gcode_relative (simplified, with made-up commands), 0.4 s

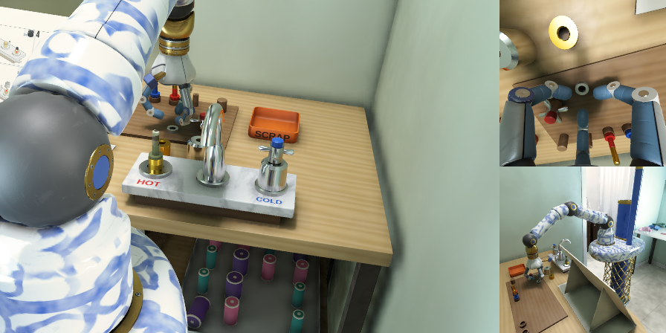R 664 33 888, 0 0 -100, 71 70 1, 36, tips 0 -26 133, 22 13 133, -22 13 133. Base. Camera -282 -191 1372, 85 4 -52, 11 -99 10

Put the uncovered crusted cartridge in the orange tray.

G91 G1 X-37.0 Y-3.5 Z55.5 A0.0 B0.0 C0.0 S29.9
M100 (thumb) 0.0 3.5 -1.0
M100 (index) -4.3 -2.2 -2.0
M100 (middle) 4.6 -2.0 -2.1
